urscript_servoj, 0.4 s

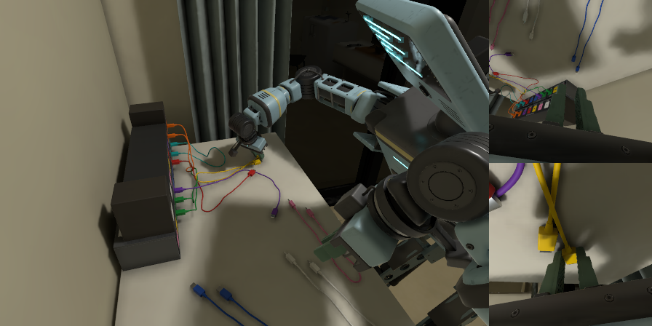R joints 139 77 -125 99 83 -101 165, 378 -554 795, -40 -31 -86, 61 -80 0, 18. L joints 132 48 -62 112 -77 90 -165, 487 160 1092, 30 -41 -86, 80 60 -1, 14. Torso joints 325. Base. Camera 667 404 1433, -19 -81 -56, -97 25 -2
servoj([2.4346, 1.3353, -2.1746, 1.7349, 1.4468, -1.7626, 2.8774]) # right
rq_move(213) # right
servoj([2.3014, 0.8386, -1.0767, 1.9504, -1.3498, 1.5769, -2.8740]) # left
rq_move(221) # left
set_torso([0.325])
set_base([0.000, 0.000, 0.0000])

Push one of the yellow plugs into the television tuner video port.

servoj([2.4467, 1.3442, -2.1637, 1.7444, 1.4423, -1.7777, 2.8787]) # right
rq_move(235) # right
set_base([0.000, 0.000, -0.0001])
